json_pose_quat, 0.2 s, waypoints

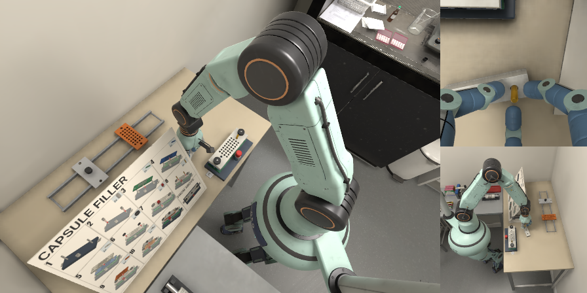R 286 -295 44, 0 0 -100, 97 25 0, 24, tips 0 -19 146, 17 10 146, -18 10 146. Base. Camera 335 93 812, -19 -45 -87, -98 17 13
{"arm": {"position": [0.286, -0.295, 0.044], "rotation": [0.000, -0.612, -0.791, 0.000], "gripper": 0.024, "thumb": [0.000, -0.019, 0.146], "index": [0.017, 0.010, 0.146], "middle": [-0.018, 0.010, 0.146]}, "base": [0.000, 0.000, 0.000]}

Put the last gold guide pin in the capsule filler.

{"arm": {"gripper": 0.016, "thumb": [0.000, -0.015, 0.146], "index": [0.014, 0.008, 0.146], "middle": [-0.014, 0.008, 0.146]}}
